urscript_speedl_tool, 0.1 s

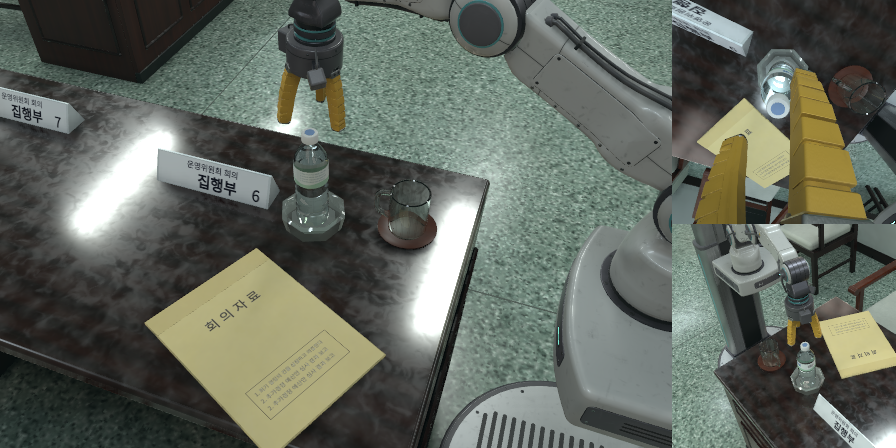R -36 589 845, -3 100 2, 95 2 32, 78. Camera 844, 0 71 71, 100 0 0

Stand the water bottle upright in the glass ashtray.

speedl(in_tool([-0.109, 0.083, -0.114, 0.00, 0.00, 0.00]), a=5)
rq_move(53)
